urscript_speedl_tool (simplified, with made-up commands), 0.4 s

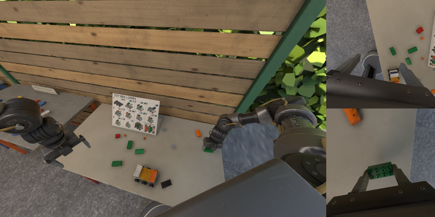R 323 749 354, 0 100 1, 99 0 -14, 63. L -419 521 219, 0 100 0, 63 0 78, 110. Base. Camera 816, 0 69 72, 100 0 0

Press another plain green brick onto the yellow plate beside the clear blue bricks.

right: speedl(in_tool([-0.095, -0.207, -0.026, 0.00, 0.01, -0.73]), a=5)
right: rq_move(136)
left: speedl(in_tool([0.000, 0.000, 0.000, 0.00, 0.00, 0.00]), a=5)
left: rq_move(0)
set_base([0.000, 0.000, 0.000])
